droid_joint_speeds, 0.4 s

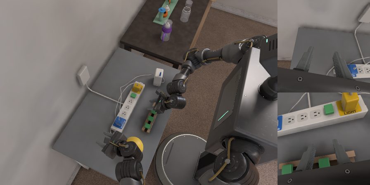R joints 38 19 -84 113 -35 -93 -62, 438 -57 74, 67 0 -74, 0 -100 0, 42. L joints 44 57 -63 124 -27 -56 -85, 563 275 225, 80 -14 -58, -18 -98 0, 45. Torso joints 831. Base. Camera 330 472 1176, 16 -46 -87, -92 -40 4

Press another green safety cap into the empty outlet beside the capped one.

[-0.05, -0.06, -0.11, 0.08, -0.01, -0.16, 0.10, 0.59, 0.00, 0.00, 0.00, 0.00, 0.00, 0.00, 0.00, 0.59, 0.000, 0.000, 0.000, 0.000]
